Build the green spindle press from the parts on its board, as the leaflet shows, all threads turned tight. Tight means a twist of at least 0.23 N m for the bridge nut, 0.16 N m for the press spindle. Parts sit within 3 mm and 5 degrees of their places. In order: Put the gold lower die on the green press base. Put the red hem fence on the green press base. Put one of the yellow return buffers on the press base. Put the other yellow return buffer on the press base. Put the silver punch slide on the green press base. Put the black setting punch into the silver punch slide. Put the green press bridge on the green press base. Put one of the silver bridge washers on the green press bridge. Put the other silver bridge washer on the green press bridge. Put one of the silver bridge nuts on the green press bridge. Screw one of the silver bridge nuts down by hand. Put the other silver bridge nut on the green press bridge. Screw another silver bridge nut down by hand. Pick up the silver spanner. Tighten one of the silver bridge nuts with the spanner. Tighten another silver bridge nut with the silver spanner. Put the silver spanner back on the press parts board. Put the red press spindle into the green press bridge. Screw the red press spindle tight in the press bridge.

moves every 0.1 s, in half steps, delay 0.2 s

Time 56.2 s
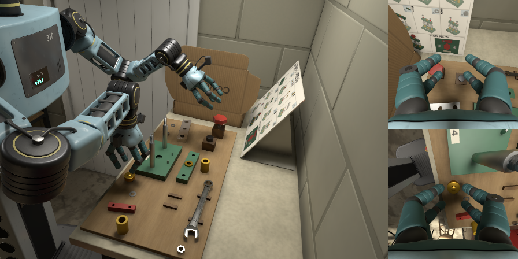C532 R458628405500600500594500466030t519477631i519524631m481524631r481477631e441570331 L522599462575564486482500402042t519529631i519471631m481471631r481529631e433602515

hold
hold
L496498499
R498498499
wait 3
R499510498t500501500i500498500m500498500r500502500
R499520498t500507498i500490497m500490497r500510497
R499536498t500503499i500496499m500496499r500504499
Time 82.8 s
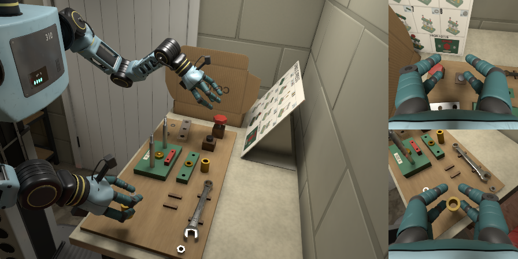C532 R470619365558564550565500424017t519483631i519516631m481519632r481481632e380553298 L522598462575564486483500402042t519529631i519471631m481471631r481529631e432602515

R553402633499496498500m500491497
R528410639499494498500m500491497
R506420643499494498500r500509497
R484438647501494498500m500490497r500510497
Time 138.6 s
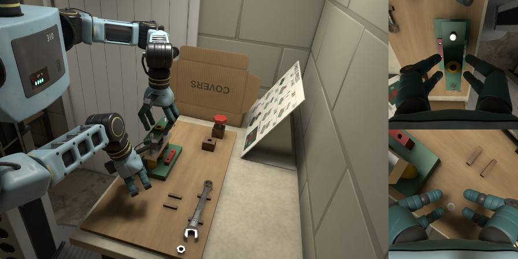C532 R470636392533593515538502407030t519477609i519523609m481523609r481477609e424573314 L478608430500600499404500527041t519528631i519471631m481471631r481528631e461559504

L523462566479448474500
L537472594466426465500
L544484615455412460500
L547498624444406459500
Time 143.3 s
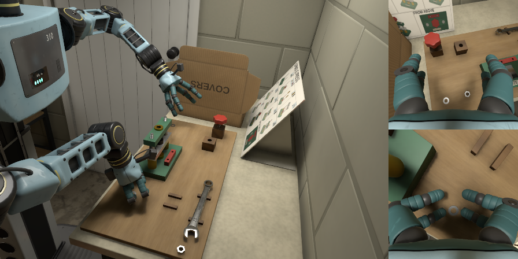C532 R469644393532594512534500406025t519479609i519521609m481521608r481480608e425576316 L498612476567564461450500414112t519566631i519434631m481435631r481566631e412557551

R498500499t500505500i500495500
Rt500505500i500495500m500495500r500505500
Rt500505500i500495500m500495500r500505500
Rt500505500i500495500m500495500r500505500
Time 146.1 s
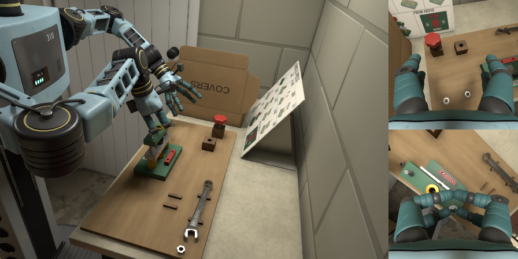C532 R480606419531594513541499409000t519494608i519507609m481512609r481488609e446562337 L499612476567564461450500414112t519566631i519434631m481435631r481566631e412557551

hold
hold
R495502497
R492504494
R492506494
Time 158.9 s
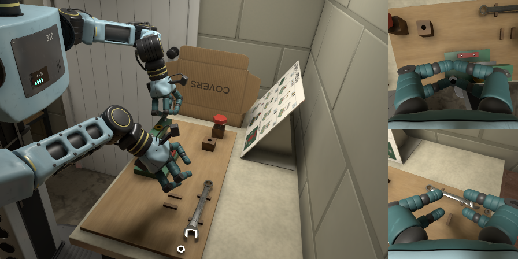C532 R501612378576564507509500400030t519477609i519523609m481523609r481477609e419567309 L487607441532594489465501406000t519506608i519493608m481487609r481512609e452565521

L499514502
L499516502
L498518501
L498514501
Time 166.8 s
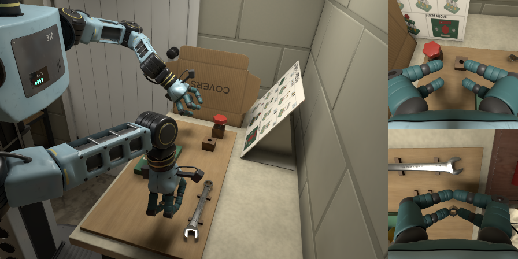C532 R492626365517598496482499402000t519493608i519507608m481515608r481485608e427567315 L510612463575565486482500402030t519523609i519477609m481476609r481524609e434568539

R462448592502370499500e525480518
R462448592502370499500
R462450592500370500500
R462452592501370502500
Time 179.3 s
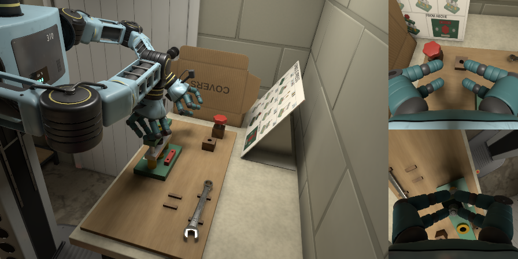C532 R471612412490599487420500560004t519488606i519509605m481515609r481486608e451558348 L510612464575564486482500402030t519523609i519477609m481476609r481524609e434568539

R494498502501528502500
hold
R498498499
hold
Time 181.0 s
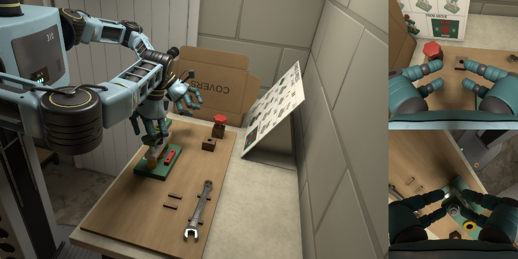C532 R470611413487598488433500574024t519479609i519519609m481520609r481480609e451559347 L510612464575565486482500402030t519523609i519477609m481476609r481524609e434568539

R525498492499340498500
R524498498499340498500
R522498505500340500500
R521498509500338500500
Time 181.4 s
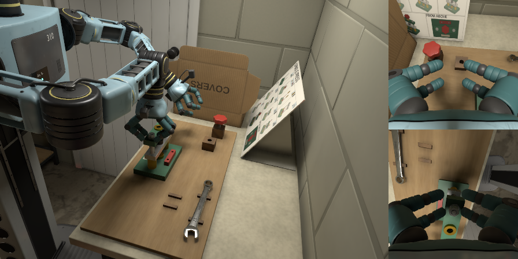C532 R474612411500599483400500499025t519479609i519520609m481521609r481479609e451557348 L510612464575565486482500402030t519523609i519477609m481476609r481524609e434568539

R519498516500338500500e495480483
R515498519501338498500e494484479
R510500522501338498500
R504500524501338498500
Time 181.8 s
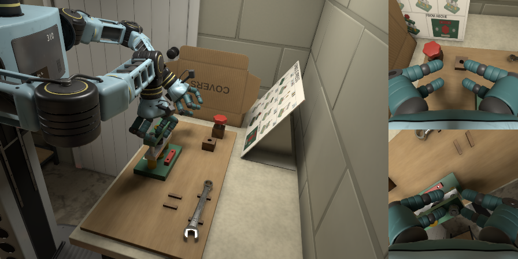C532 R478611413512599489436499423025t519479609i519521609m481521609r481479609e450554346 L510612464575565486482500402030t519523609i519477609m481476609r481524609e434568539

R498498525502338499500
R493498522502340499500
R487498522502340499500
R482498519502340499500
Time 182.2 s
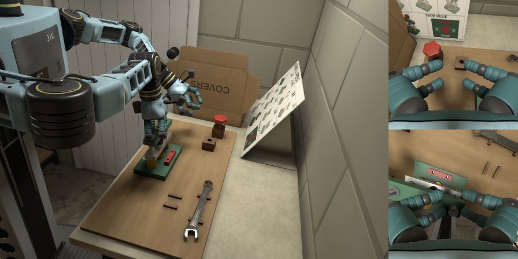C532 R479612417516599503517500402025t519479609i519521609m481521609r481479609e449553343 L510612464575565486482500402030t519523609i519477609m481476609r481524609e434568539

R479498516502338499500
R476500512502338499500
R473500507502338499500
R471500501502338499500
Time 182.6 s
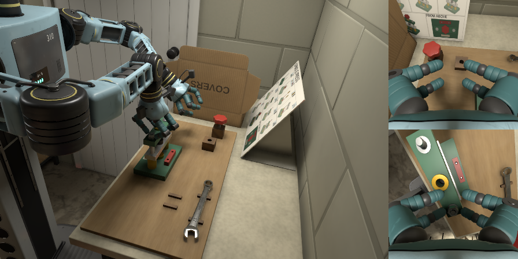C532 R477611421508599515586501449025t519479609i519521609m481521609r481479609e448554340 L510612464575564486482500402030t519523609i519477609m481476609r481524609e434568539

R472498495502338499500
R473498491502338499500
R476498486502346499500
R481500489500386500500
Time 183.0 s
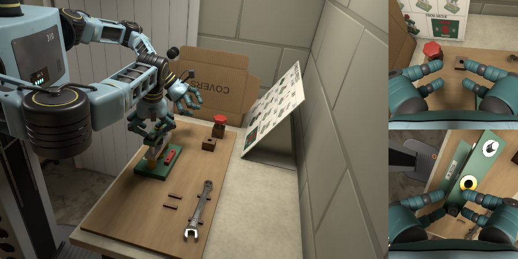C532 R473611421496599517597500523025t519479609i519521609m481521609r481479609e448556341 L510612464575565486482500402030t519523609i519477609m481476609r481524609e434568539

R490500492500434500500
hold
hold
hold
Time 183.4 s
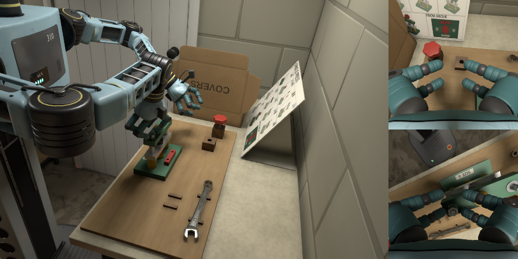C532 R470611420486598511562500579025t519479609i519521609m481521609r481479609e449557342 L510612464575565486482500402030t519523609i519477609m481476609r481524609e434568539

hold
R498498499500502500500t500506500i500495500m500495500r500505500
R498498499500504500500t500510500
Rt500505500i500495500m500495500r500505500
R500500500500512500500t500505500i500495500m500495500r500505500
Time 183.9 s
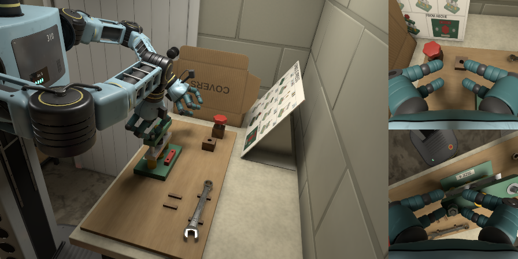C532 R470611420486598510559500581023t519480609i519520609m481520609r481480609e449557343 L510612464575565486482500402030t519523609i519477609m481476609r481524609e434568539

R505500505500552500500i500495500m500495500r500505500e499492496
R511500510500598500500t500501499i500499499m500499499r500501499
R517500510500634500500t500501499i500498498m500497497r500503497
R521500509500652500500t500502497i500497496m500495495r500506495
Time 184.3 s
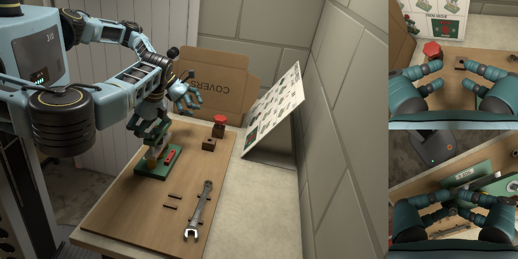C532 R470611420486598511565500576009t519488609i519514609m481515610r481485610e449557343 L510612464575564486482500402030t519523609i519477609m481476609r481524609e434568539

R524500504500658500500t500502498i500496497m500494496
R524498498500660500500
R525498492502662499500
R522498488501662498500
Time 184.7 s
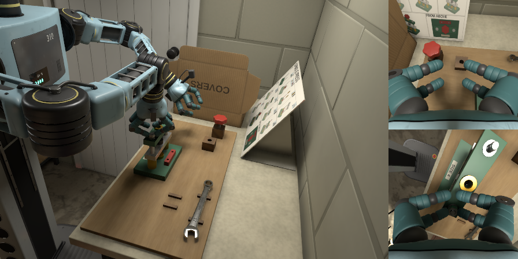C532 R474612422497599517599501512005t519490606i519511606m481514608r481485609e448555341 L510612464575565486482500402030t519523609i519477609m481476609r481524609e434568539

R518498483499662498500
R515498480500662500500
R510498477500662500500
R506498474500662500500
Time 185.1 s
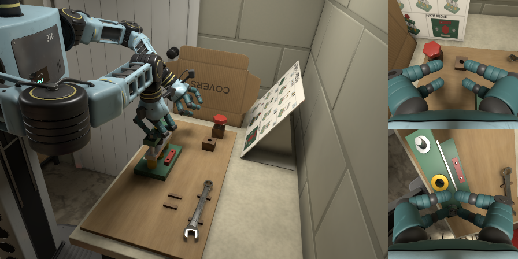C532 R478612420511599513573500432003t519490606i519509605m481514608r481485609e448554340 L509611464575564486482500402030t519523609i519477609m481476609r481524609e434568539

R499498473499662498500
R495500472498662499500
R489500474498662501500
R484500477498662501500
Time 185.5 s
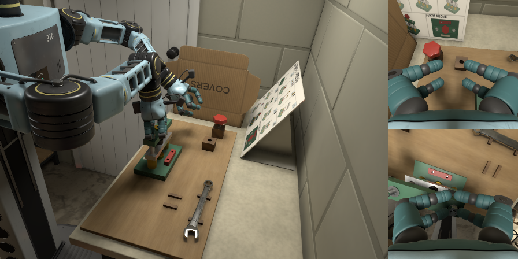C532 R479612416517599500495500400003t519490606i519509605m481514608r481485608e449553343 L509611464575564486482500402030t519523609i519477609m481476609r481524609e434568539

R478498481498662501500
R476498486498662501500
R473500491498662501500e504510514
R472500497500662500500e503510510
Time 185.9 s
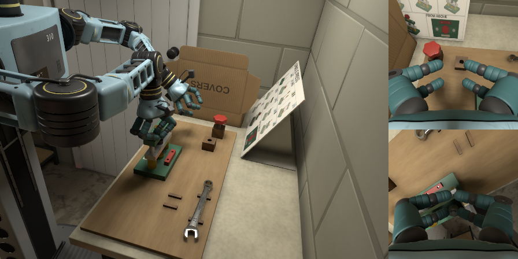C532 R477612412510599487421500439003t519490606i519509605m481514608r481485608e450554346 L509611464575564486482500402030t519523609i519477609m481476609r481524609e434568539

R472500503500662500500
R473500507501662502500
R476500512499662502500
R479500516499654502500
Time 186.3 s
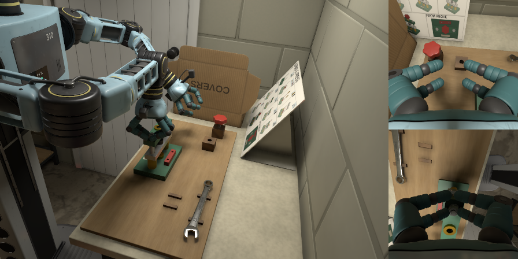C532 R473612411497599484402501521003t519490606i519509605m481515608r481486608e451556348 L509611464575564486482500402030t519523609i519477609m481476609r481524609e434568539

R487498512499614502500
R491500506501568502500
hold
hold
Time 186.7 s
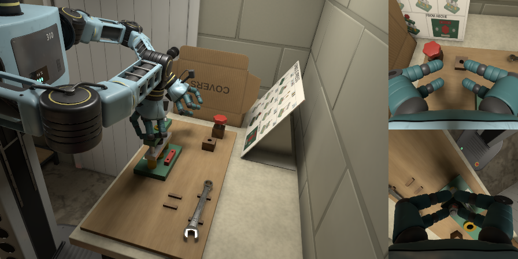C532 R470612414486599490448501585003t519490606i519509605m481515608r481486608e450558347 L509612464575564486482500402030t519523609i519477609m481476609r481524609e434568539

hold
hold
R498498499500498500500
R498498499500496500500t500498501i500503501m500497498r500502498
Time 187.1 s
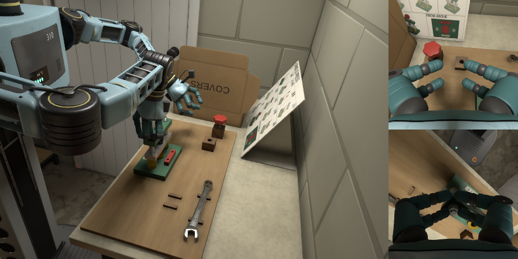C532 R469612414484598493459500591003t519490606i519509605m481515608r481486608e450559347 L510612464575564486482500402030t519523609i519477609m481476609r481524609e434568539

R497498497500494500500t500493502i500508503m500502500r500497500
R499500496500486500500t500490502i500511503m500506500r500494501
R504500491500448500500t500492502i500509503m500506501r500494501
R509500485502404499500t500495501
R514498484502366499500
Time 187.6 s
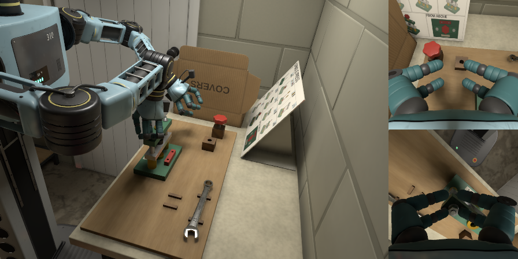C532 R469612414484598492456500590015t519484608i519515608m481517609r481483608e450559347 L510612464575565486482500402030t519523609i519477609m481476609r481524609e434568539

R518498483500348500500
R522498488500342500500
R523500492500340500500
R523500500500340500500
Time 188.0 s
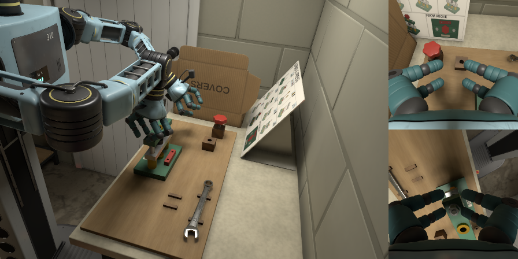C532 R472612412491599486414500550024t519479609i519520609m481521609r481479609e451557348 L510612464575565486482500402030t519523609i519477609m481476609r481524609e434568539

R524500504499338498500
R521498509499338498500
R518498514499338498500
R513498519500338500500
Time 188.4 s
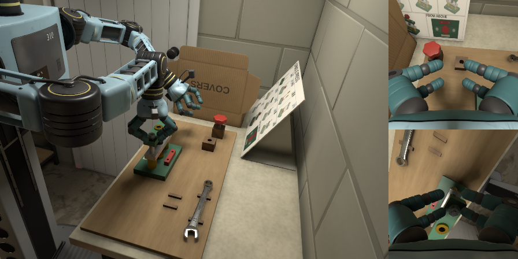C532 R476612412505599484405499467025t519479609i519520609m481521609r481479609e451555347 L510612464575565486482500402030t519523609i519477609m481476609r481524609e434568539

R510498522500340500500
R504498524502340499500
R500498525502338499500
R493498522502338499500
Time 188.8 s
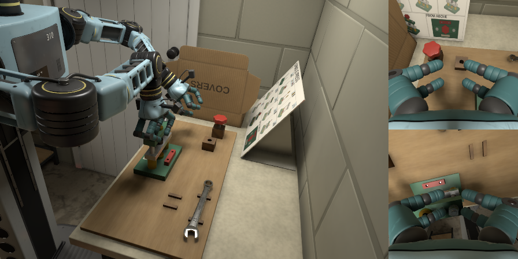C532 R479612415515599493464499407025t519479609i519520609m481521609r481479609e450553345 L510612464575564486482500402030t519523609i519477609m481476609r481524609e434568539

R487498522502338499500
R482500519502338499500
R479500516502338499500
R476500512502338499500
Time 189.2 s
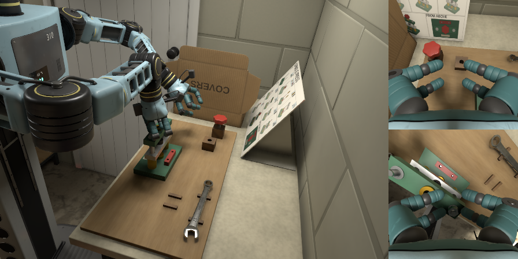C532 R479612419514599508548500412025t519479609i519520609m481521609r481479609e449554341 L510612464575565486482500402030t519523609i519477609m481476609r481524609e434568539

R473498507502340499500
R471498501502340499500
R472498495502340499500
R473500491502338499500
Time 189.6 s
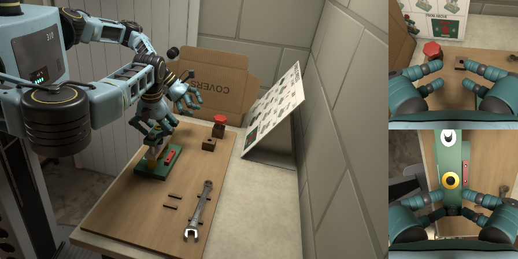C532 R475612421503599516598500480025t519479609i519520609m481521609r481479609e448555340 L510612464575565486482500402030t519523609i519477609m481476609r481524609e434568539

R476500486502346501500
R482500488502386501500
R490498492501432502500
hold
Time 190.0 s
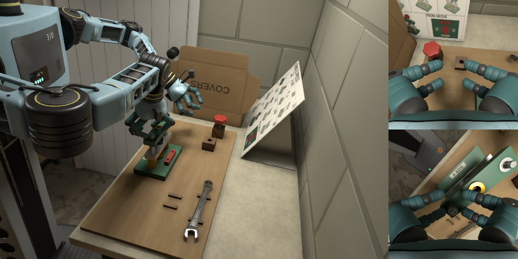C532 R472612421491599515585500552025t519479609i519520609m481521609r481479609e449556342 L510612464575565486482500402030t519523609i519477609m481476609r481524609e434568539

hold
hold
hold
R498500499499502498500t500505500i500495500m500495500r500506500
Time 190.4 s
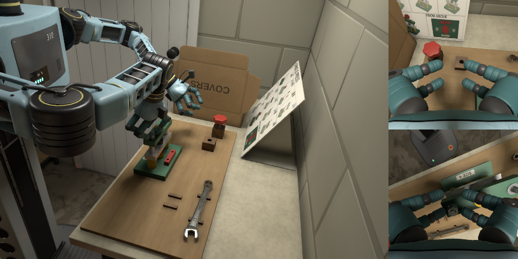C532 R470612420485598510558500581025t519479609i519520609m481521609r481479609e449557343 L510612464575565486482500402030t519523609i519477609m481476609r481524609e434568539

R499500498499504498500r500510500
R499500498500506500500t500505500i500495500m500495500r500505500
R500498500500514500500t500505500i500495500m500495500r500502500
R505498505500552500500t500505500i500495500m500495500r500499500e499494496
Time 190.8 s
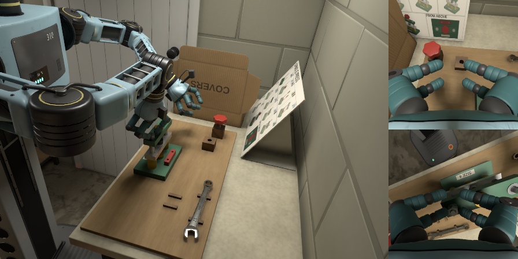C532 R470612420486598510559500581018t519483609i519517609m481518609r481483609e449557343 L510612464575565486482500402030t519523609i519477609m481476609r481524609e434568539

R511500510500598500500t500500499i500499498m500498498r500503498
R517500510500634500500t500500498i500498497m500496496r500506496
R520500507502652499500t500501498i500496496m500494495r500509495
R524500504502658499500
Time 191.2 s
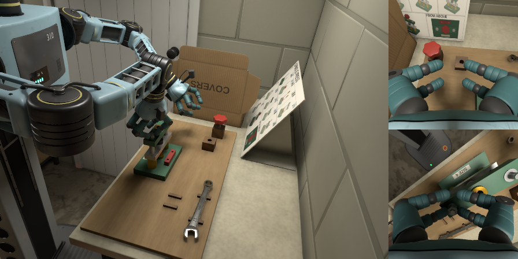C532 R471612421489599513581501559009t519487608i519513608m481515610r481484609e449556342 L510612464575565486482500402030t519523609i519477609m481476609r481524609e434568539

R525498500500660500500
R525498493500662500500i500499500r500507496
R524498488500662500500
R520498482499662498500e504484507
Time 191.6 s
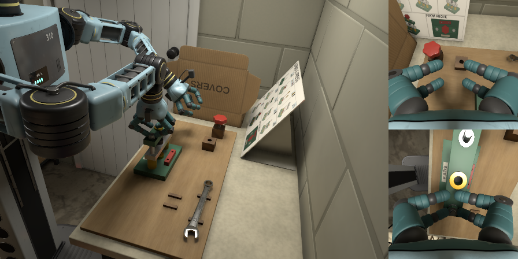C532 R475612421503599517598501479004t519488607i519509605m481514609r481485609e448555340 L509611464575564486482500402030t519523609i519477609m481476609r481524609e434568539

R517500479499662498500
R512500476499660498500
R508498473500660500500
R501500473500662500500
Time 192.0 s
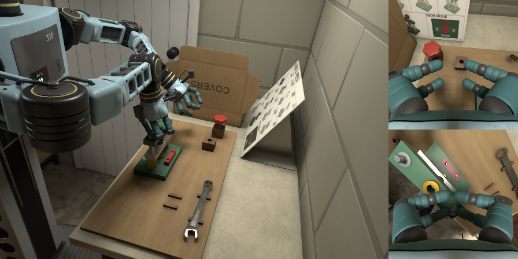C532 R478612419514599510557500418004t519489607i519509606m481514608r481485609e448553341 L509611464575564486482500402030t519523609i519477609m481476609r481524609e434568539

R495500472498662501500
R489500474498662501500
R483500475498662501500
R478500481498662501500
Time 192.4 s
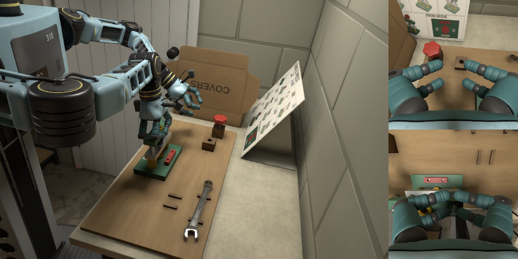C532 R479612415516599494464500407004t519489607i519509606m481514608r481486609e450553344 L509611464575564486482500402030t519523609i519477609m481476609r481524609e434568539

R475500484498662501500
R473500491498662501500
R472500495498662501500e503510512
R471500501499662502500
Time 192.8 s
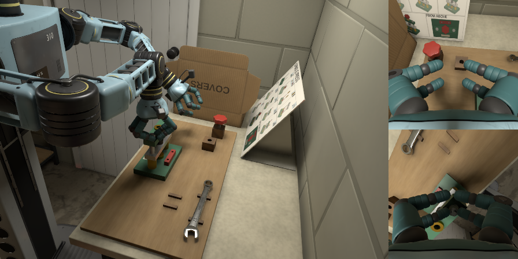C532 R476612411506599484406500467004t519489607i519509606m481515609r481486609e451555347 L509611464575564486482500402030t519523609i519477609m481476609r481524609e434568539

R473500507499662502500
R476500512499662502500
R479500516499654502500
R487498512501614502500
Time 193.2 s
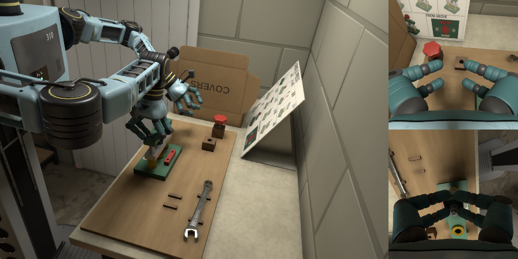C532 R472612412492599485414500551004t519489607i519509606m481515609r481486609e451556348 L509611464575564486482500402030t519523609i519477609m481476609r481524609e434568539

R491500506501568502500
hold
hold
hold
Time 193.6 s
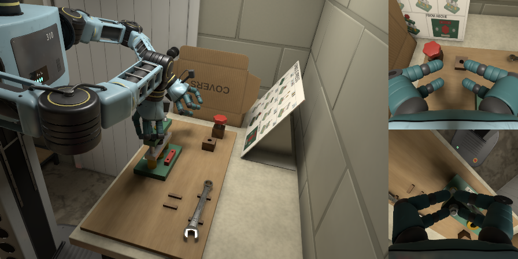C532 R470612414485599492457500590004t519489607i519509606m481515609r481487609e450558347 L509612464575564486482500402030t519523609i519477609m481476609r481524609e434568539

hold
R498498499500498500500
R498498499500496500500t500498501i500503501m500497498r500503498
Rt500494501i500508502m500502499r500497499
R499500496500486500500t500491502i500511503m500505500r500494500
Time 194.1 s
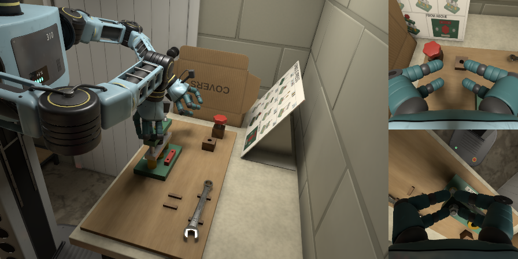C532 R469612414484598493459500591004t519489607i519509606m481515609r481486609e450559347 L510612464575564486482500402030t519523609i519477609m481476609r481524609e434568539

R504500491500448500500m500505501r500493501
R509500485500402500500m500505501r500495501
R514500484500366500500m500502500
R517498485500348500500m500501500r500499500
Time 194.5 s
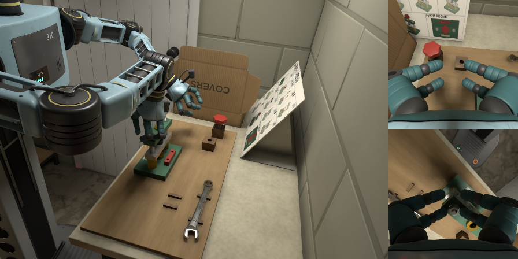C532 R470612413485598491446500584022t519480609i519519608m481519609r481481609e450558347 L510612464575565486482500402030t519523609i519477609m481476609r481524609e434568539

R522498488500342500500
R523498492500340500500
R524500498500340500500
R523500502500338500500
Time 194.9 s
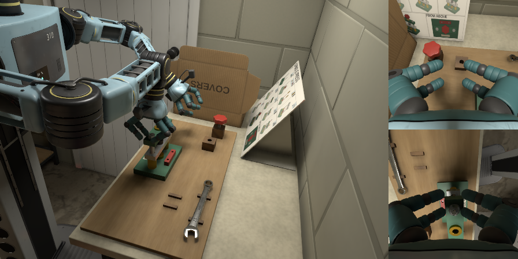C532 R473612411496599483402499521024t519479609i519520609m481521609r481479609e451556348 L510612464575564486482500402030t519523609i519477609m481476609r481524609e434568539

R521498509501338498500
R518498514501338498500
R515498519501340498500
R510498522500340500500
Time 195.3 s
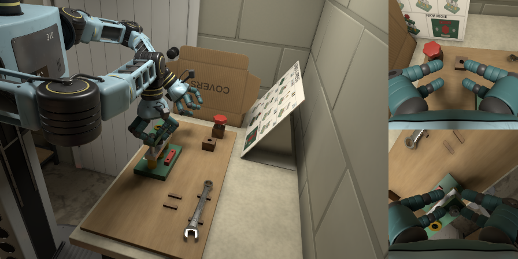C532 R478612412510599487421500439025t519479609i519520609m481521609r481479609e451554347 L510612464575565486482500402030t519523609i519477609m481476609r481524609e434568539

R504498524500338500500
R498498525500338500500
R494498524502338499500
R488498524502338499500
